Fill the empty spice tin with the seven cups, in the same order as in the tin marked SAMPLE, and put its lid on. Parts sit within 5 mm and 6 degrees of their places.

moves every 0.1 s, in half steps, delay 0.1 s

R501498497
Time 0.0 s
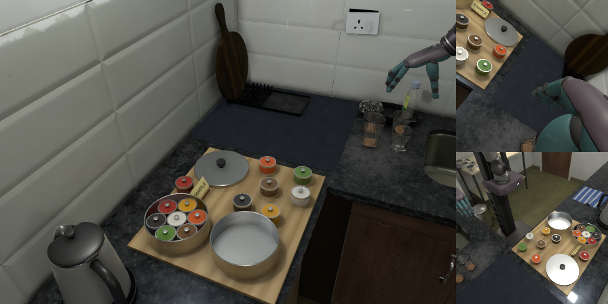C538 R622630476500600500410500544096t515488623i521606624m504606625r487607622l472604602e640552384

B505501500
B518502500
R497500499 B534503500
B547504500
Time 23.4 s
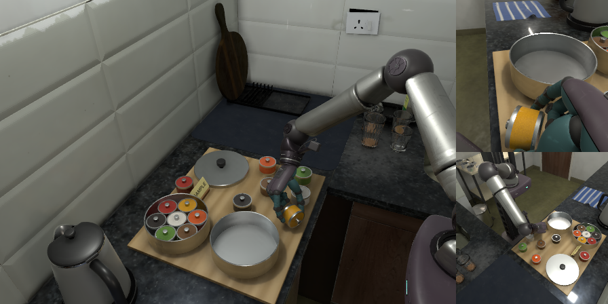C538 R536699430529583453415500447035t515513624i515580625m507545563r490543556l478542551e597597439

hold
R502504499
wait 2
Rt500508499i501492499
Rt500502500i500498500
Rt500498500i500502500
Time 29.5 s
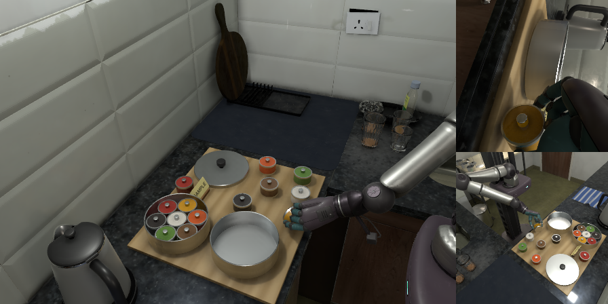C538 R539700427456560567416500445034t515512624i515580626m506544566r491540559l479540554e651616437

R498490501491502496500
R496488502483502493500
R497488504474504489500m500501499r500501499l500501498
R496486505465506485500
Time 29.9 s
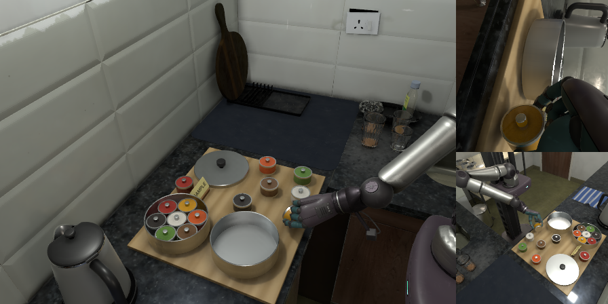C538 R539698427458565563416499446034t515512624i515580626m506544564r490541558l479541552e650612436

R495484503459508483500
R495482503458508481500r500501499
R494480505457508482500
R494480505456508480500
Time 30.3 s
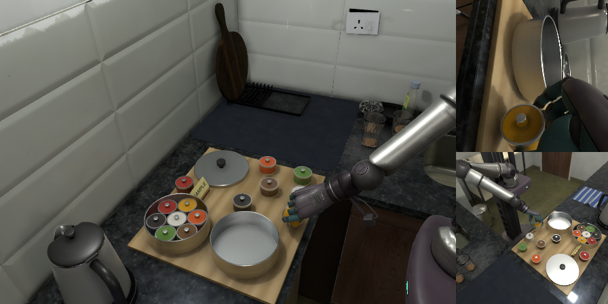C538 R538697428468582548413496450035t515512624i515580626m506544563r490542556l478542551e643598434

R494480505456508480500
R495482507456508480500
R495484507457506482500
R495492507457508482500
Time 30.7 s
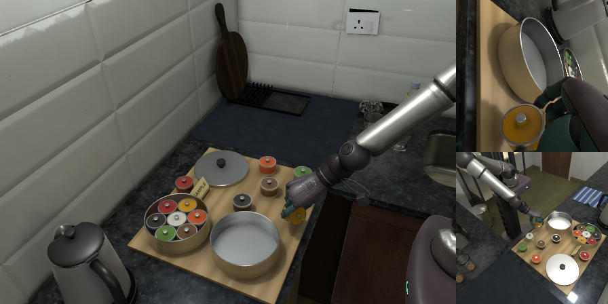C538 R538694428480594527411494455035t515512624i515580626m506544563r490542556l478542550e634585430

R495500507457506482500
R494506510458508479500e432484504
R494510510458508479500e433494510
R495510507458508479500e437504513
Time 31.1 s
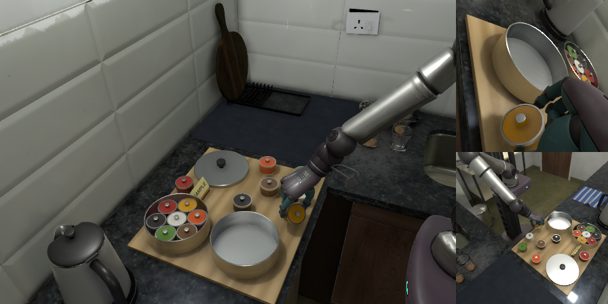C538 R537695429492600503408493461035t515512624i515580626m506544563r490542556l478542550e625580429

R495512507457508482500e444518518
R497514506457508482500e449526523
R497514508457508482500e452534525
R497514508458506479500
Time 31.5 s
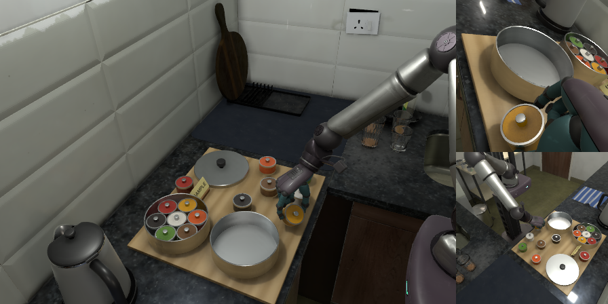C538 R536697429502597478406495467035t515512624i515580626m506544563r490542556l478542550e615582431

R497514508458506479500
R497514506456508480500
R497514506457508482500
R498512505459508483500
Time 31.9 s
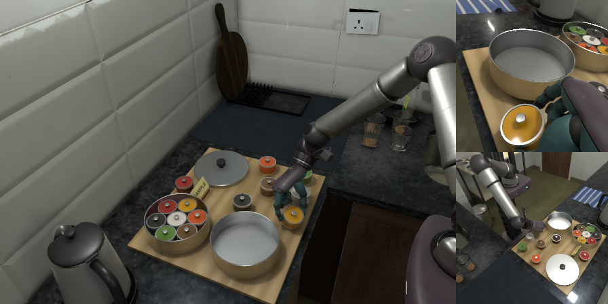C538 R536699430512588454404498471035t515512624i515580626m506544563r490542556l478542550e608589436

R498512505464506483500
R499510503470504486500
R498510501479504491500
R500508500488502495500
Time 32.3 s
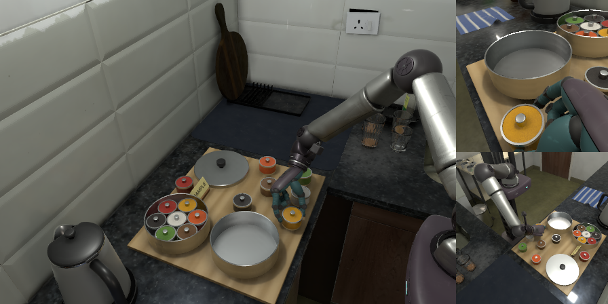C538 R536701430518575436403502475035t515512624i515580626m506544563r490542556l478542550e603598440

R500506500
hold
R499502498
hold
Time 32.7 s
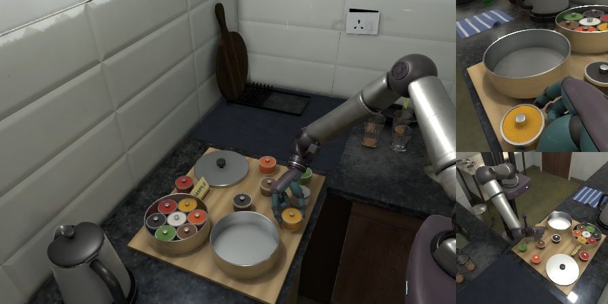C538 R536702430519572434403502475035t515512624i515580626m506544563r490542556l478542550e601601441

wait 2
Rt500511499i501489499r500501500
Rt500505500i500495500
Rt500499500i500501500r500499500
R502500499t500497500i500502500r500499500
